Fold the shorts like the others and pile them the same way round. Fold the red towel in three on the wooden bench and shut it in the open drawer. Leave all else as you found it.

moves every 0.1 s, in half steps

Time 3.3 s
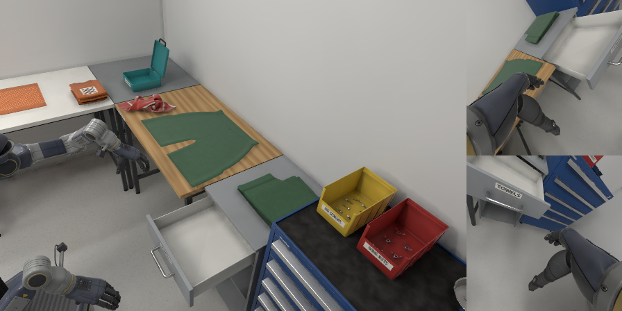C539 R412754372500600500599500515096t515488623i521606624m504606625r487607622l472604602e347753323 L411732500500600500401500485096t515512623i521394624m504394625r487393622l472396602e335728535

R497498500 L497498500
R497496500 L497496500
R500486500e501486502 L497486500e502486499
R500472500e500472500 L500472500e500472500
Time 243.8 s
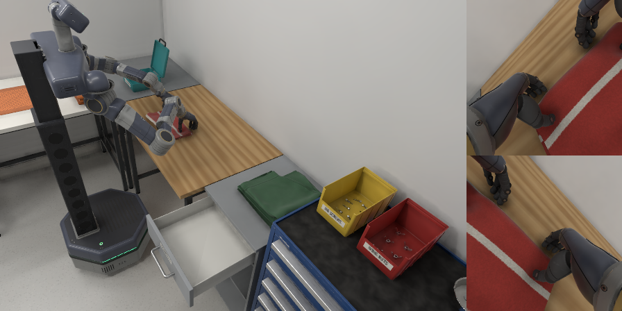C539 R452757622492600499567506574057t515511625i521583626m504582625r487582622l472584609e439709524 L426757660497600494406495467056t515489624i521417626m504417625r487418622l473417611e332702691

R496508495497500503500t500501500i500499500m500499500 L494506499498500504500t500498500i500501500m500501500l500500498
R496506495498500501500t501512499i500494499m500496499r500497500l500497500 L494504499t501488499i500506499m500504499r500503500l500502499
R496506495t501522497i500489499m500493499r500497500l500497500 L494504499t501480497i500510499m500506499l500503500
R496506495500500500500t502533492i500483497m500490498 L493504498500500500500t502469493i500516497m500509498r500502500
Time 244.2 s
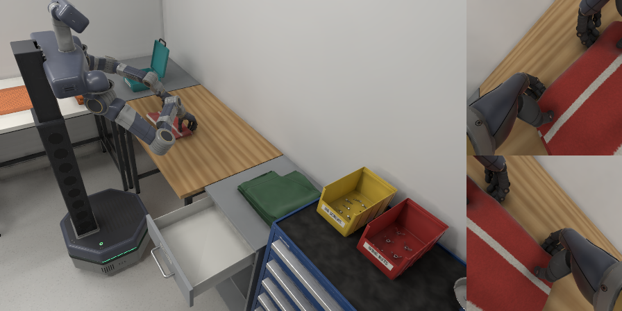C539 R451757621490600497567508574037t515522624i521573625m504576625r487576622l472578609e439709524 L424757660494600493406492467037t515477623i521427625m504423624r487424622l473422609e332701691

R496506495t502532491i500484497m500489498r500495500l500495500 L496504498500500503500t502473493i500513498m500509499r500504500l500505500
R497506497500500500500t502519494i500489498m500490499r500492500l501492500 L497504500t500506502i500498501m500499501l500503500
R497504497498500501500t500502500i500495500m500494500r500492500l501492500 L497502500t500507503i500500501m500500501r500507500l500507500
R496502495t499498502i500497501r500493500l500493500 L493502498t500503502i500503500m500501500r500506500
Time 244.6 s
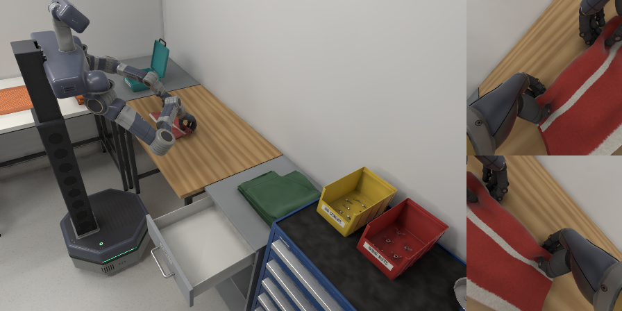C539 R451758621490599497567509574012t517539620i521565624m504568624r487569622l473570609e439709524 L424757660493599493406491467024t516467621i521430625m504426625r487428622l472426609e332701691

R493504495498500501500t499497502i500498500m500498500r500496500l500497500 L490504498500500503500m500503500e500494503
R492504494497500503500t498492503i500501500m500500501r500501500l500501500 L490504498i500504500r500503500l500502500
R492504494t498489503i500502500m500501501l500503500 L492504496500500503500t500496500i499506499m500503500l500502500
R494506492t498488503i500502501r500503500l500503500 Lr500502500l500502500
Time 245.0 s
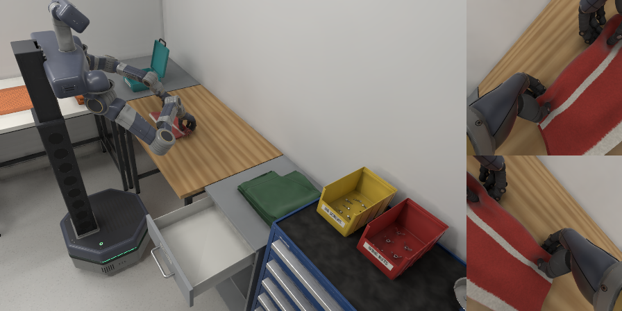C539 R450757620489599496566511574019t516534622i521568625m504568625r487568622l472570609e439709524 L423757659492599492406490467016t516462621i521434625m504430624r487433622l472431609e332700691

R494506492497500503500t499494502r500496500l500497500 L493504498498500504500t501490497i499510497m500505499r500502500l500502500
Rt499501501i500497500m500499500 L492504496t501490497m500505499r500503500l500503500
R493506495497500503500t500511498i499491498m500496499 L492504496498500504500t502485494i500514496m500507498
R493506495495500504500t502521493i499486496m501493498e505492503 L492504496498500504500t502485494
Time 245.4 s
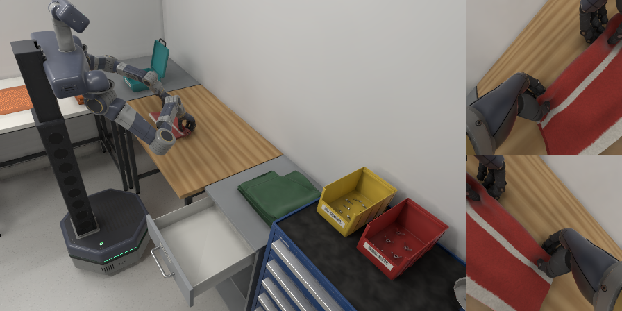C539 R449757619487599494566513574014t516536622i521565625m504567625r487564622l472566609e439708524 L422757659489599491406487467010t516459620i521436624m504433624r487435622l472434609e332700691

R495506494t503529487i499482494m501490497r500498499l500498500 L493504498498500507500t503477489i500518494m501509497r500503499l500501500
R496506495494500502500l500497500 L494504499498500507500i499518494l500502500
R496506495495500504500t504529485i500483494m500491497r500497500 L493504498498500507500t503476487i499520493m500508498r500503500
R496506495495500504500m500491497r500497500l500498500 L492504499498500507500t503475487i499521493m500509498r501503500l500502500
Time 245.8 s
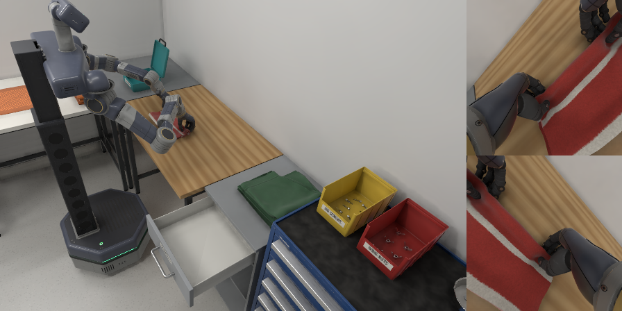C539 R449757619485598491566517573008t517540621i521563624m504564624r487563622l472563609e440707525 L421757659486598490407483468006t516457620i522437625m504435624r487436622l472436609e333699691

R493506495494500505500t504529484i499481493m500490497l500498500 L492504499496500508500t504475486r501504500
R493506495492498506500t503530484m500489497r500497500 L493504498498500510500t504474486i498522492m500509497l500502500
R493506495491498508500i498480493r500497500l500498500 L493504498498500510500t503473485i497523492m500510497r500504499l500503500
R495506494491500508500t504530483 L493506498498500510500r500504499
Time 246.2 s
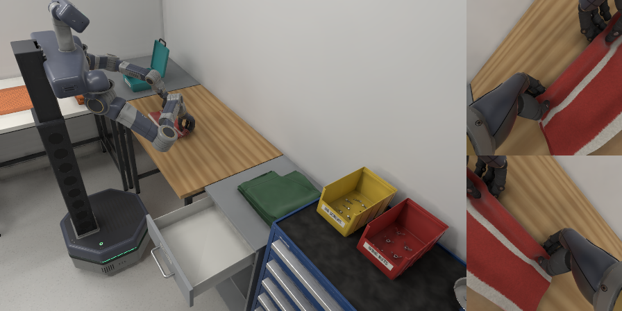C539 R448757618481597487564523573007t516541622i520563624m503563624r487561622l472561609e441706526 L421757658480597488408477468005t516457621i520437625m504437624r487439622l472439609e335698691

R494508492t504531482i499479492m501489496r501497499 L492506499t504472485i499523491
R495508491l500499500 L489506499t504471484i500524490m501510496r500504500l500501500
R495508491497500503500 L489506499500500503500
Ll500501500
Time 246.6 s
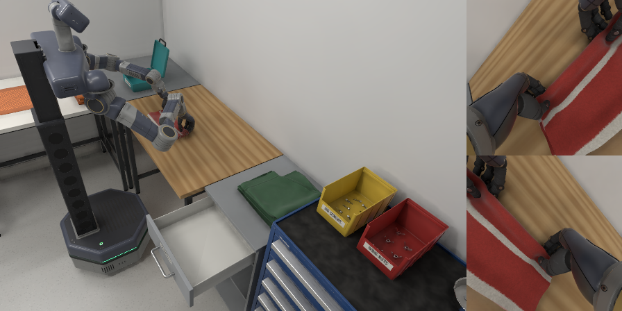C539 R448757618479597485564525573007t516541622i519563624m504562624r488560622l472560609e441705527 L420757658479597487408476469005t516457621i521437625m504437624r487440623l472440609e335698691

Rr500498500
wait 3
Lm500510496
Ri501478492
R498506494
R496498493 L493498501i499525490
R495492494t504532482m501489496l500499500 L492490499
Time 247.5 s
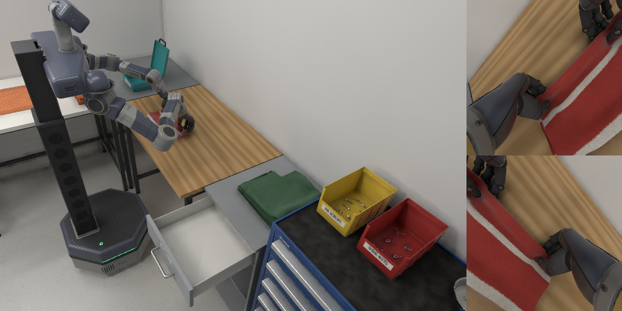C539 R447757617479597485564525573007t517540622i520563625m504562624r487559622l472560609e441705527 L420757658478597487408475469004t519457621i526438626m504438625r487440623l472441609e335698691

R496484495r500498499 L493484498t503470483l501501500
R497476497 L495478497i492523491m500510496r500504499
R497474497m500489496 L496474498i490522491m500511496e505482506
R495474497r500498500 L496472498l500501500
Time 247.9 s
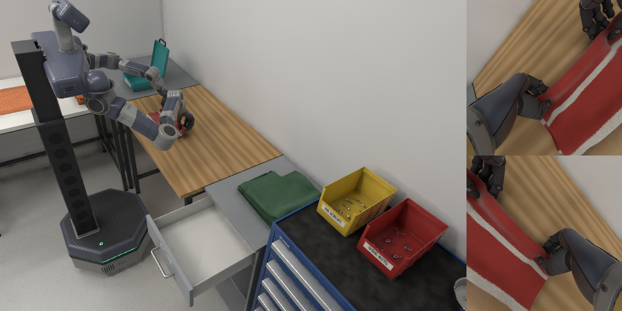C539 R447752617479596485564526573007t517540622i520563625m504562624r487559622l472559609e442704527 L419752658478597487408475469004t519457621i524438626m503439624r487443622l473442609e335696692

R495472497 L495472497t501468482i492524490r501503499
R495468494e510480502 L493470498t503469482i498526489l500501500
R494468492i500478491 L490468498
R492468491t504533481 L488468495i503527489
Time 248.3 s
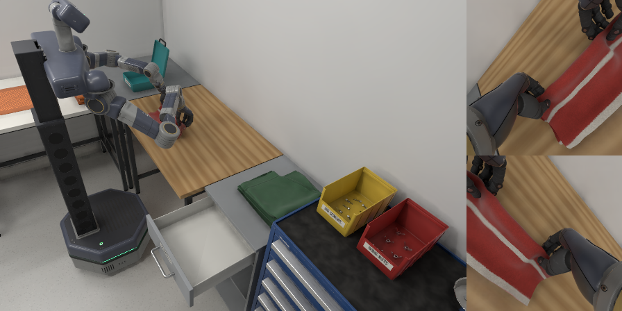C539 R446746616479596485564526573007t517540622i522562625m504562625r487558622l472559609e444701526 L417746657478597487408475469003t518456621i518437626m503439624r488444622l473443609e335693694

R489468491l500499500 L486466493
R487466490 L485464492m501510496
R484464487 L484464490
R485468489m501489495 L485470492
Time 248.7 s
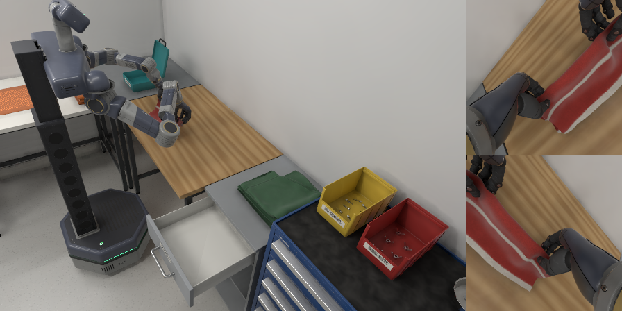C539 R443738614479597485564526573007t518540622i523562625m504562625r487558622l472558609e445698526 L415738655478597487408475469003t518456621i517437626m503440624r488444622l473443609e335690695

R491482492 L491482495
hold
hold
hold
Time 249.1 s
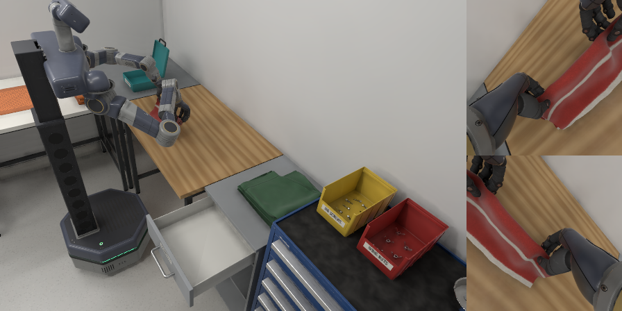C539 R442737614479596485564526573007t518540622i523562625m505562625r487558622l472558609e445698526 L414737655478597487408475469003t518456621i517437626m503440624r488444622l473443609e334689695

R497492497 L495492497e501490502
R493482495 L493484495e501486504
R492476494 L491478495
R491474492 L491472495
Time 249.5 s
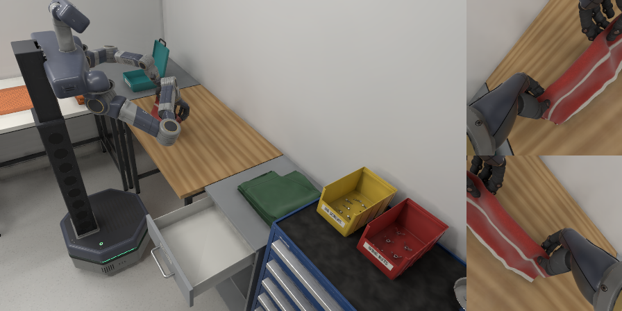C539 R441733613479596485564526573007t518540622i523562625m505562625r487558622l472558609e446697526 L413733654478597487408475469003t518456621i517437626m503440624r488444622l473443609e334687696

R489470491e507480502 L489470493
R488468492 L489468493
R488466492 L489468493
R488466492 L489468493
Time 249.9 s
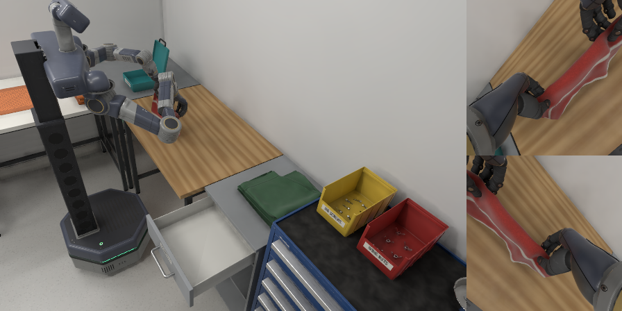C539 R439726611479597485564526573007t518540622i523562625m505562625r487558622l472558609e447693526 L411727652478597487408475469003t518456621i517437626m503440624r488444622l473443609e334684696

R489470491 L488468492
R491472492 L489470493
R492474494 L491476495
R492480494 L493480495
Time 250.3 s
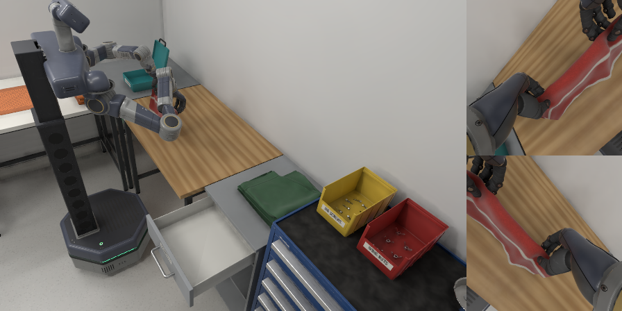C539 R437721610479596485564526573007t518540622i523562625m505562625r487558622l472558609e448690526 L409721651478597487408475469003t518456621i517437626m503440624r488444622l473443609e335682697

R495490497 L495488497
R497496497
R499498498
hold
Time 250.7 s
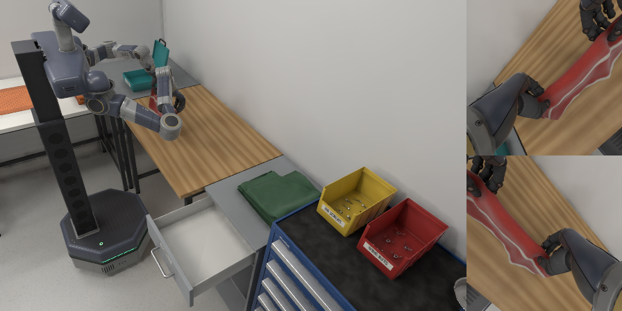C539 R437720610479596484564526573007t518540622i523562625m505562625r487558622l472558609e448690526 L409720651478597487408475469003t518456621i517437626m503440624r488444622l473443609e335681697

hold
hold
hold
hold
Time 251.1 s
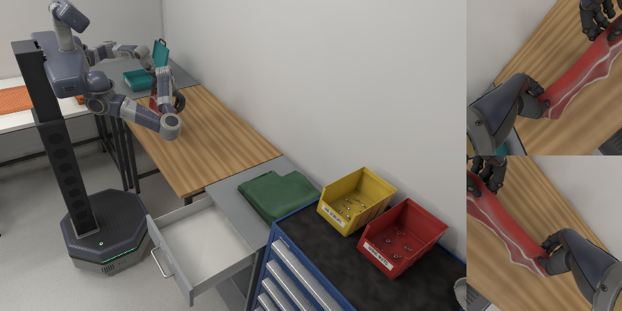C539 R437720610479596484564526573007t518540622i523562625m505562625r487558622l472558609e448690526 L409720651478597487408475469003t518456621i517437626m503440624r488444622l473443609e335681697

hold
hold
hold
hold
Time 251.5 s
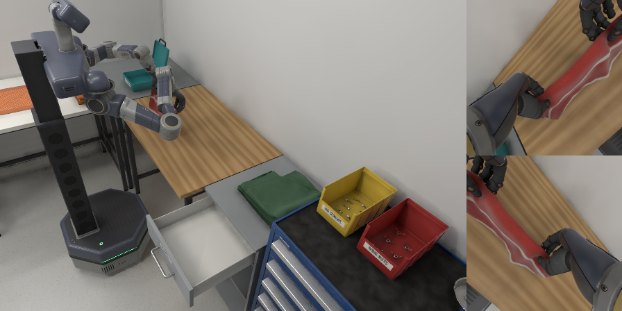C539 R437720610479596484564526573007t518540622i523562625m505562625r487558622l472558609e448690526 L409720651478597487408475469003t518456621i517437626m503440624r488444622l473443609e335681697

hold
hold
hold
hold
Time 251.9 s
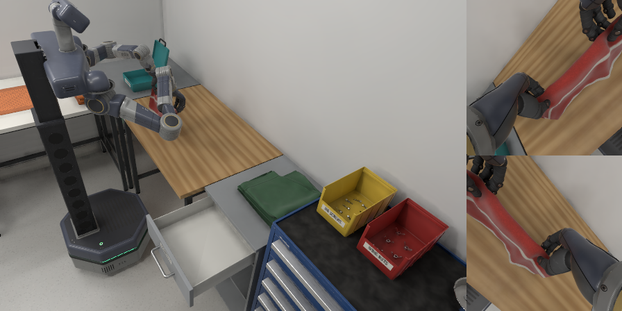C539 R437720610479596484564526573007t518540622i523562625m505562625r487558622l472558609e448690526 L409720651478597487408475469003t518456621i517437626m503440624r488444622l473443609e335681697

hold
B499497500
B497492500
B495485500
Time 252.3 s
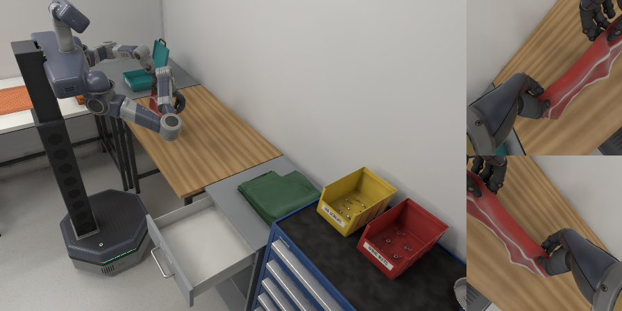C539 R437720608479596484564526573007t518540622i523562625m505562625r487558622l472558609e448690525 L409720649478597487408475469003t518456621i517437626m503440624r488444622l473443609e335681695

B493480500
B491475500
B490469499
B488464499
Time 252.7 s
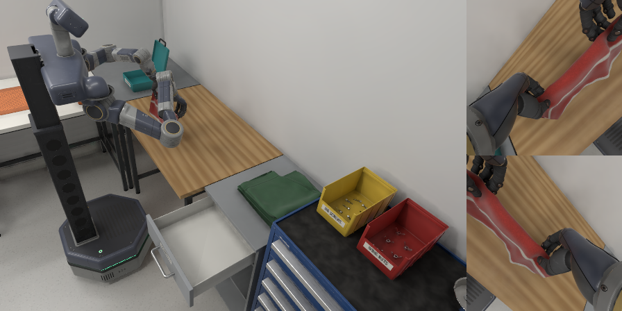C539 R440720596479596484564526572007t518540622i523562625m505562625r487558622l472558609e451690514 L413720637478597487408475469003t518456621i517437626m503440624r488444622l473443609e338681684

B486460500
L500498497 B484455500
Le498494501 B483451500
B482447499
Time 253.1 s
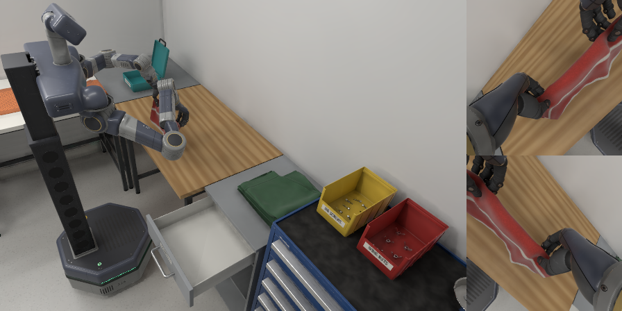C539 R445720575479596484564526572007t518540622i523562625m505562625r487558622l472558609e456690494 L418720616478597487408475469003t518456621i517437626m503440624r488444622l473443609e343681665

B481444499
B480440499
B478438500
B477435500
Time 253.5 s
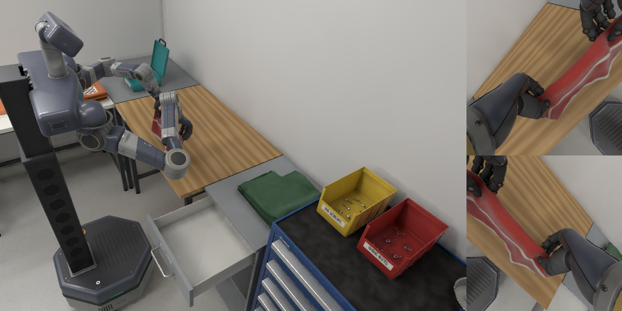C539 R453720548479596484564526572007t518540622i523562625m505562625r487558622l472558609e463690467 L425720589478597487408475469003t518456621i517437626m503440624r488444622l473443609e350680638

B477433499
B477432499
B476431499
B476431499
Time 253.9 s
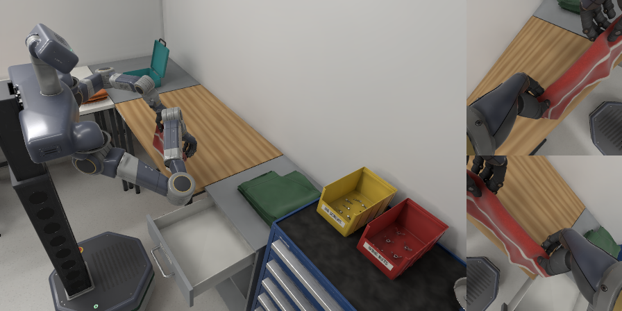C539 R460720521479596485564526572007t518540622i523562625m505562625r487558622l472558609e470690437 L432720562478597487408475469003t518456621i517437626m503440624r488444622l473443609e358680608

B476431500
B476431500
B477431499
B477433499
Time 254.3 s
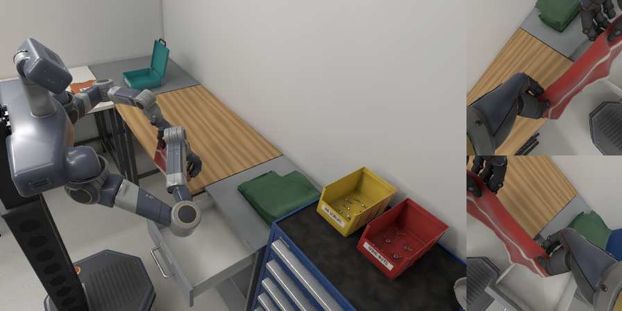C539 R467720489479596485564526572007t518540622i523562625m505562625r487558622l472558609e478690405 L440720530478597487408475469003t518456621i517437626m503440624r488444622l473443609e366680577

B478435499
B478437499
B479440500
B480443500
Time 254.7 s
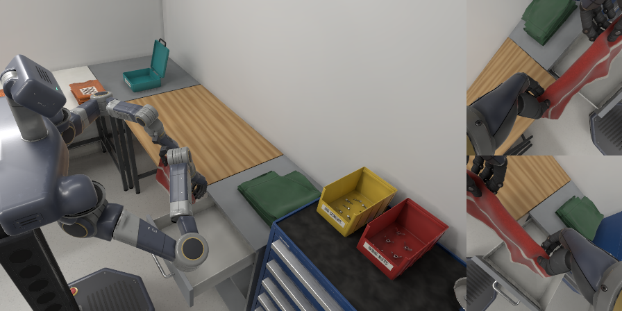C539 R475720457478596485564526572007t518540622i523562625m505562625r487558622l472558609e485690377 L448720499478597487408475469003t518456621i517437626m503440624r488444622l473443609e374680548

B482447499
B483450499
B484454500
B486459500
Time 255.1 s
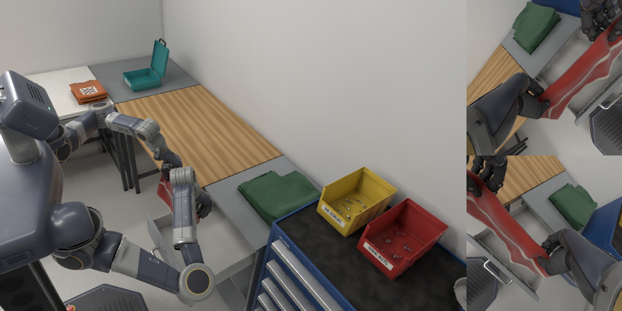C539 R481720435478596485564526572007t518540622i523562625m505562625r487558622l472558609e491690354 L454720477478597487408475470003t518456621i517437626m503440624r488444622l473443609e379680526

B488464500
B489469500
B491474500
B493479499
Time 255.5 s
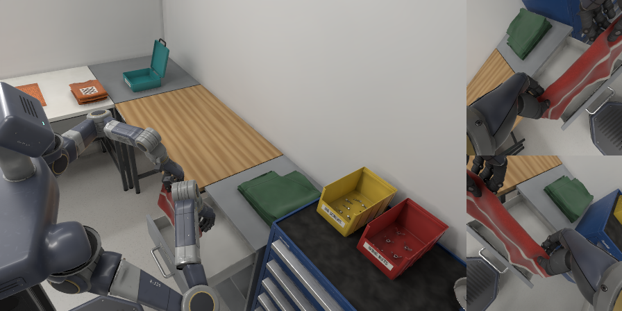C539 R484720422478596485565526572007t518540622i523562625m505562625r487558622l472558609e494690340 L457720463478597488408475470003t518456621i517437626m503440624r488444622l473443609e383680511

B495484500
B496490500
hold
R496498501499500498500
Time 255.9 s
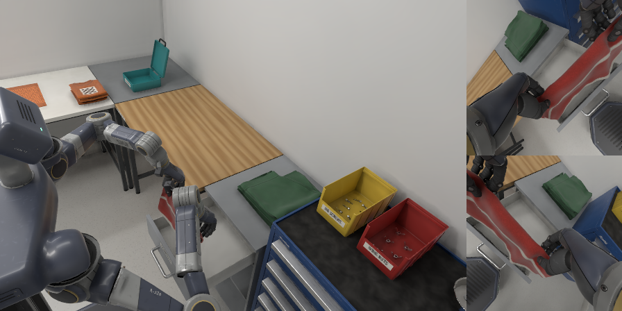C539 R485720418478596485565526572007t518540622i523562625m505562625r487558622l472558609e495690335 L458720459478597488408475470003t518456621i517437626m503440624r488444622l473443609e384680507

hold
hold
hold
hold
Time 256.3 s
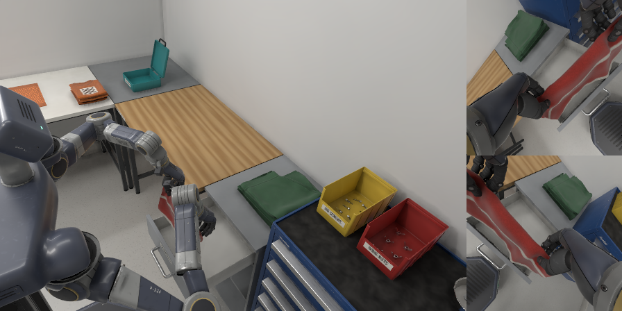C539 R485720419479597484565526572007t518540622i523562625m505562625r487558622l472558609e495690335 L458720460478597487408475470003t518456621i517437626m503440624r488444622l473443609e384680507

hold
hold
hold
hold
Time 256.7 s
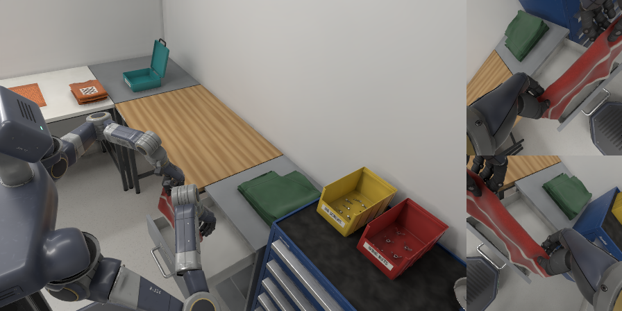C539 R485720419479597484565526572007t518540622i523562625m505562625r487558622l472558609e495689335 L458720460478597487408475470003t518456621i517437626m503440624r488444622l473443609e384680507

hold
hold
hold
hold
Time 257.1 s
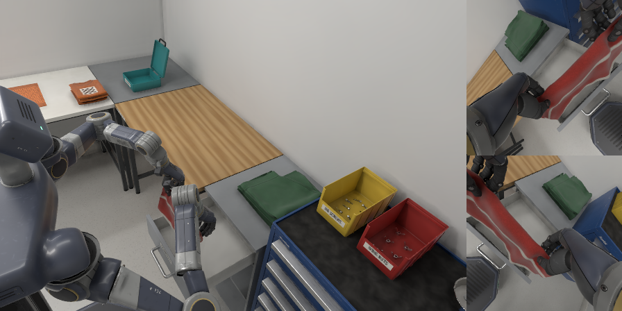C539 R485720419479597484565526572007t518540622i523562625m505562625r487558622l472558609e495689335 L458720460478597487408475470003t518456621i517437626m503440624r488444622l473443609e384680507

hold
hold
hold
hold
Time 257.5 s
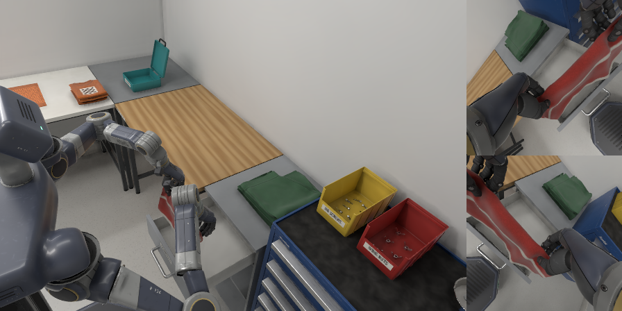C539 R485720419479597484565526572007t518540622i523562625m505562625r487558622l472558609e495689335 L458720460478597487408475470003t518456621i517437626m503440624r488444622l473443609e384680507

hold
hold
hold
hold
